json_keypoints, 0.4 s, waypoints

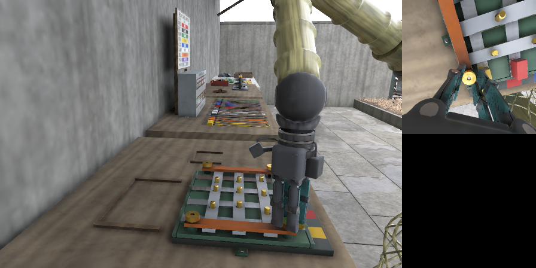R 669 176 71, 0 1 -100, -73 -68 0, 27. Base. Camera 907 664 373, -13 -96 -26, -99 13 1
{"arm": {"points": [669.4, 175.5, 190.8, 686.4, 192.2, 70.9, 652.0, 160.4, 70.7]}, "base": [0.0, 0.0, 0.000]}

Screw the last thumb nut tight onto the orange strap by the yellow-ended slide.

{"arm": {"points": [668.6, 175.7, 190.8, 700.5, 205.1, 71.0, 636.4, 147.8, 70.7]}, "base": [0.1, 0.0, 0.000]}
